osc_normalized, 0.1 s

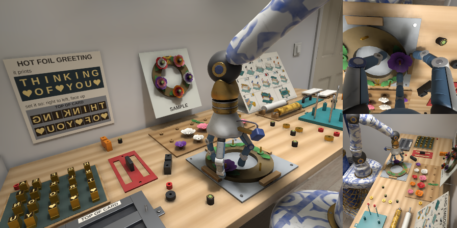R 329 137 42, -1 -1 -100, 47 88 -1, 65, tips 0 -40 147, 35 20 147, -35 20 147. Base. Camera 6 460 344, 83 -45 -32, -50 -86 -9

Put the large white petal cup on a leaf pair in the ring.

[0.003, -0.001, 0.040, 0.000, 0.000, 0.000, 0.07, 0.000, 0.000, 0.000, 0.000, 0.000, 0.000, 0.000, 0.000, 0.000, 0.000, 0.000, 0.000]
